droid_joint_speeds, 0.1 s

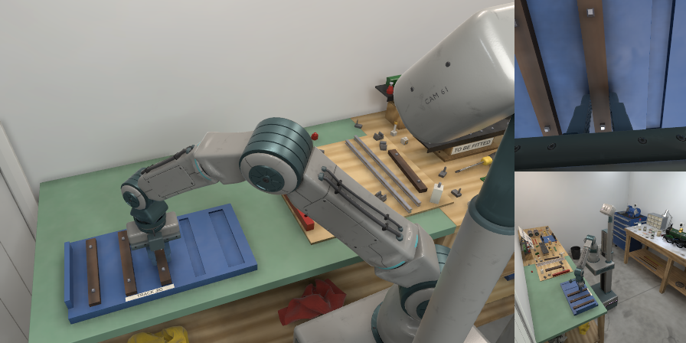R joints -57 44 -15 85 12 53 43, 457 429 42, 0 -1 -100, -8 -100 1, 23. Torso joints 508. Camera -251 472 846, 72 -30 -63, -40 -92 -1

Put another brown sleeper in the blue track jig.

[0.01, 0.03, 0.01, 0.01, 0.01, -0.05, -0.01, 1.00, 0.000]
